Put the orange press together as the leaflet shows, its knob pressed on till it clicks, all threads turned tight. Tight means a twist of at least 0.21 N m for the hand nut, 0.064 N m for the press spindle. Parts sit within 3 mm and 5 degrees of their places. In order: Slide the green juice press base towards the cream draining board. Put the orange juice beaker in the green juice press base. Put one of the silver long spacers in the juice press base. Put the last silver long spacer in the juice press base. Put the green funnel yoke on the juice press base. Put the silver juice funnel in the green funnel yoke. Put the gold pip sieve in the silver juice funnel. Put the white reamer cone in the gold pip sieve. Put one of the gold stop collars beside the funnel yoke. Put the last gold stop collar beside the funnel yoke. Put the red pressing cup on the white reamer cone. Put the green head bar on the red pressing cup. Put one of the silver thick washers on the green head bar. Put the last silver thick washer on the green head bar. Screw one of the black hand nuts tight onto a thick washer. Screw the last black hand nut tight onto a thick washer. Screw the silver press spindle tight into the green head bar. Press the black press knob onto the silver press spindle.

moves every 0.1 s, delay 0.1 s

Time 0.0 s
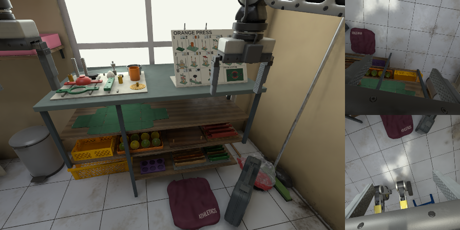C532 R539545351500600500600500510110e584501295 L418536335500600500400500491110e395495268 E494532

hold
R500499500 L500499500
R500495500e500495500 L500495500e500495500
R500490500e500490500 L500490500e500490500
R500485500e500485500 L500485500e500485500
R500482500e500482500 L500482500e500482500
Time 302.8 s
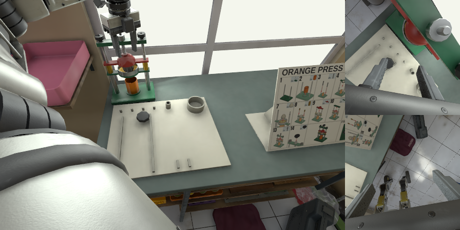C548 R614538284500600500575500434110e604496214 L457574391494600503568502573056e416524333 E541548

L514537481501482503500
L515540481501483503506
L515541480502483502500e505502503
L513541479502482502500
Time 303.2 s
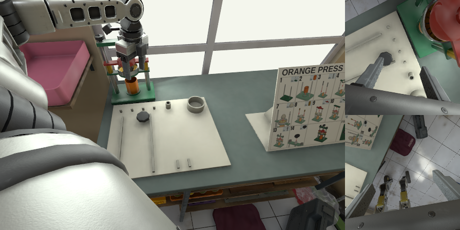C548 R614538284500600500575500434110e604496214 L464593381489599503544502590070e416527333 E541548

L510540478502482502500
L508541476501483502500
L506539476501484502500
L504535477502485502500
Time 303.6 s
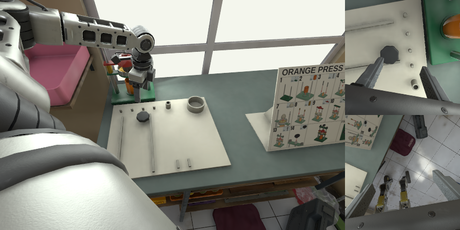C548 R614538284500600500575500434110e604496214 L468611371484599502519501598070e419529335 E541548

L503527482501488501500
L501519487501491501500
L500509493
L500502498500499500500
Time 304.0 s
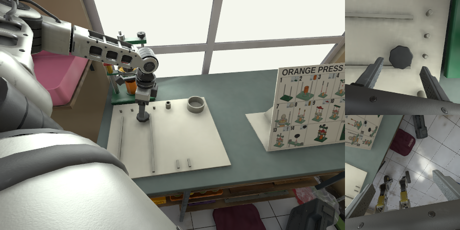C548 R614538284500600500575500434110e604496214 L468620365482598501506500600070e421531336 E541548

hold
hold
hold
hold
L498509500
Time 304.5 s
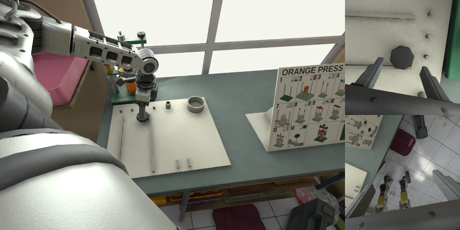C548 R614538284500600500575500434110e604496214 L468620365483598501506500600070e421531336 E541548

L496519500
L495523499e503509501
L496521500e503510501
L497517500e503509501
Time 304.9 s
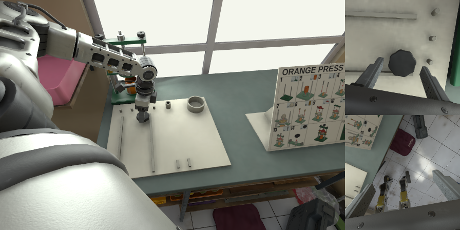C548 R614538284500600500575500434110e604496214 L467627365482598501506500600070e422533337 E541548

L498513500
L499507500
L500502500
hold
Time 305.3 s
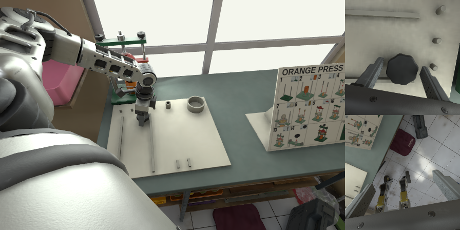C548 R614538284500600500575500434110e604496214 L466632365483598501506500600070e423536337 E541548

L500500500500500500460
L500500500500500500460
L500500500500500500460
L500500500500500500490
L500500500500500500490
L500500500500500500490
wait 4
L500488501500502500500
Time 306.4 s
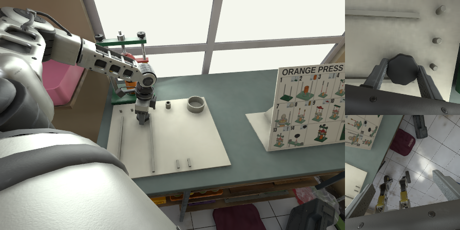C548 R614538284500600500575500434110e604496214 L466632365483598501506500600054e423536337 E541548

L499475503500505500500
L499466508500510500500
L499462512500515500500
L499461514500518500500
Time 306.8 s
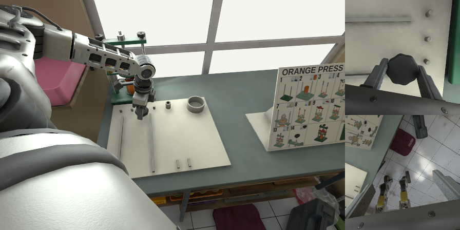C548 R614538284500600500575500434110e604496214 L466623367483598503514500599054e419534335 E541548

L499462514500519500500
L498462516500518500500
L497461517500518501500
L496461519500519501500
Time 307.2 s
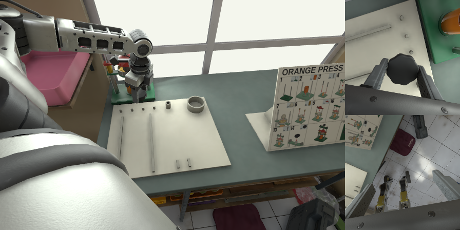C548 R614538284500600500575500434110e604496214 L465606373485599507541499591054e415531332 E541548

L495460520500519500500
L494460522500518500500
L493459524500518500500
L492458526500519500500e505489502
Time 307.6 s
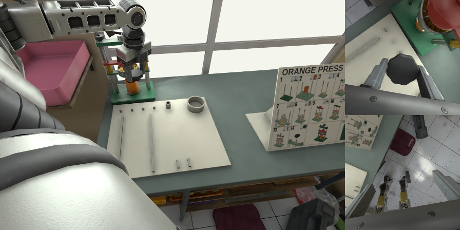C548 R614538284500600500575500434110e604496214 L463588382487599511564500576054e413529331 E541548

L490458527500519500500
L490458527501518501500
L490460527501518501500
L491462527500519500500
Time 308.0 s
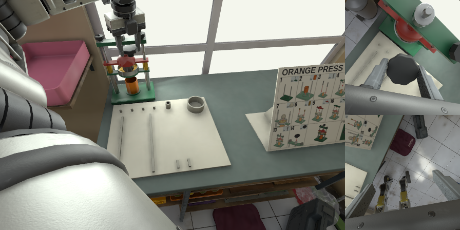C548 R614538284500600500575500434110e604496214 L459570393491599514583500556054e416525333 E541548

L492465524500518500500
L494473519501514501500
L497483513501510501500
L498492507
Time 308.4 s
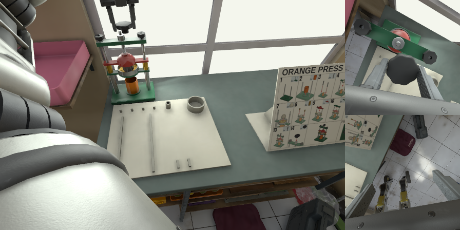C548 R614538284500600500575500434110e604496214 L455554404495598516595500531054e423519336 E541548

L499497502500502500500
hold
hold
L493503505
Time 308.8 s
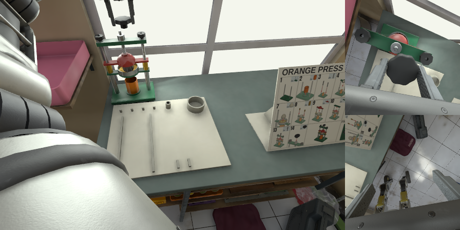C548 R614538284500600500575500434110e604496214 L455553405495598517596500528054e423519336 E541548

L486505511
L485505513
L487505511
L492508506
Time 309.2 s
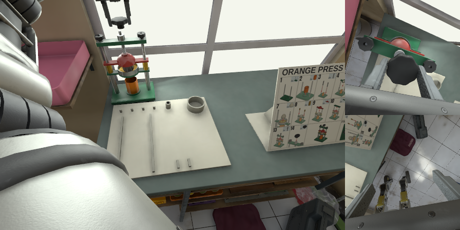C548 R614538284500600500575500434110e604496214 L450554410495599516596500528054e424519337 E541548

L497512502
L500513500
L501513499
L500509500
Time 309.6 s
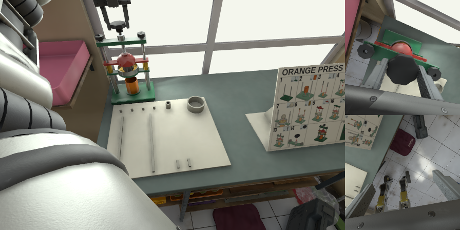C548 R614538284500600500575500434110e604496214 L449559411495598517596500528054e424521337 E541548

hold
hold
L500504500
L500507500
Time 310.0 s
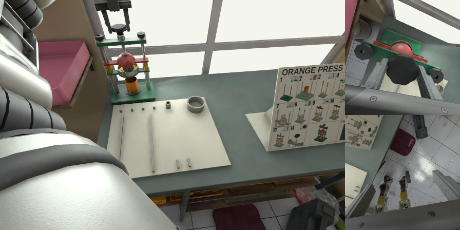C548 R614538284500600500575500434110e604496214 L449561411495598517596500528054e423522337 E541548

L499511500
L499514500
L499516500
L499519500
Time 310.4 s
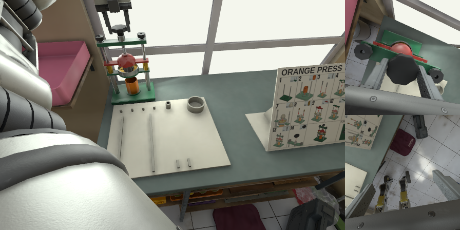C548 R614538285500600501575501434110e604497215 L449561411495598519596499528054e422522337 E541548

L499521501
L500521501
L500522501
R500500503
hold
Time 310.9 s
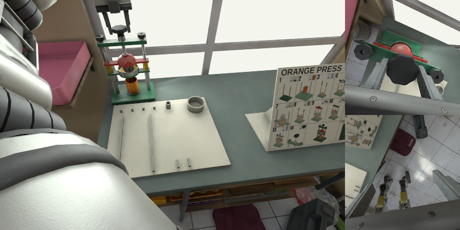C548 R614538285500600501575501434110e604497215 L449561412495598519596499528054e423522338 E541548

hold
L501516501e500500500
R500501505 L500511500e499498499
L500506500
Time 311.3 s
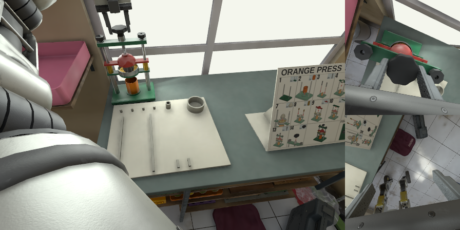C548 R614538284500600501575501434110e604497215 L449561411495598519596500528054e423522337 E541548

L500502500
L500499500
L500497500
hold
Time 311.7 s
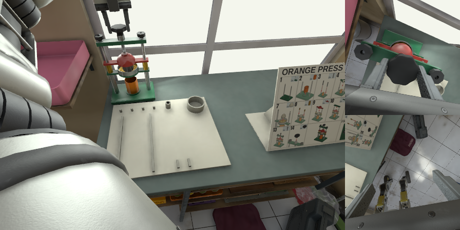C548 R614538284500600500575500434110e604496214 L448561411495598517596500528054e423521336 E541548

R499500500
hold
R500500500
hold
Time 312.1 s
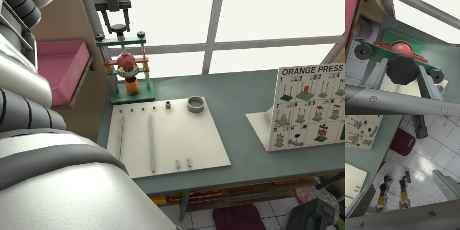C548 R614538284500600500575500434110e604496214 L448561410495598517596500528054e423521336 E541548

L500499500
L500500500500500500521
hold
hold
L500501500
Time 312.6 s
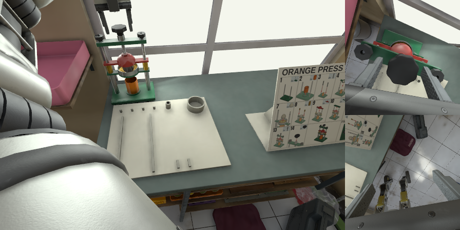C548 R614538284500600500575500434110e604496214 L448561411495598517596500528075e423521336 E541548

L500499500500500500509
L500488500
L501477498501500500507
L501475488505500500500
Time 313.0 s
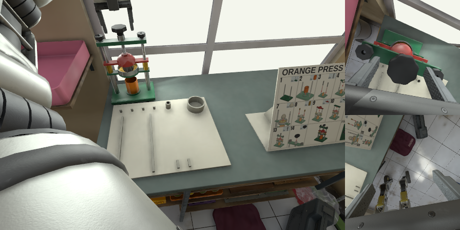C548 R614538284500600500575500434110e604496214 L448559411495598517596500528084e423520336 E541548

L501479478509500501510
L501488470513500501500
L502495466515500501509
L502498463516500501500
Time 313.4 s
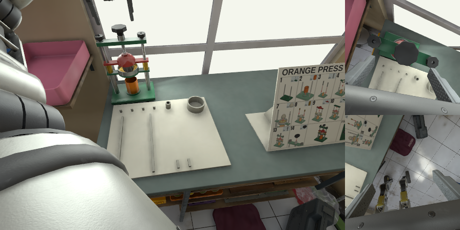C548 R614538284500600500575500434110e604496214 L449550400494594533596496528110e409526328 E541548

L503498461517500501500
L503498462516500501500
L502498465515500501500
L502499473512500501500
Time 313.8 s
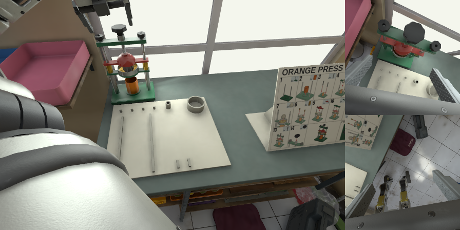C548 R614538284500600500575500434110e604496214 L450549386493585553596492527110e400533319 E541548

L502500481508500500500
L501500490e497508495
L500500496
hold
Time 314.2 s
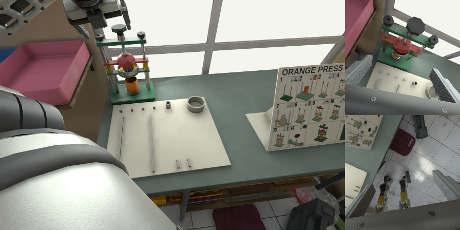C548 R614538284500600500575500434110e604496214 L450548377492576564596488525110e396538314 E541548

hold
hold
hold
hold
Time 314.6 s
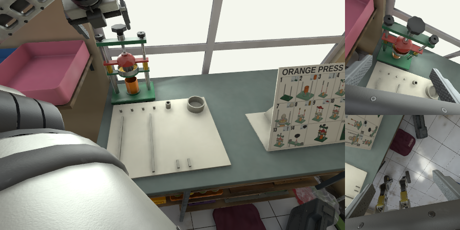C548 R614538284500600500575500434110e604496214 L450548377492577564596488525110e397538314 E541548

hold
hold
hold
hold
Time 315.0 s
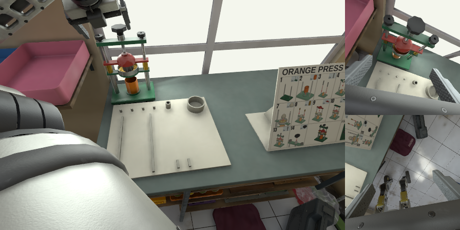C548 R614538284500600500575500434110e604496214 L451548377492577563596488525110e397538314 E541548

done
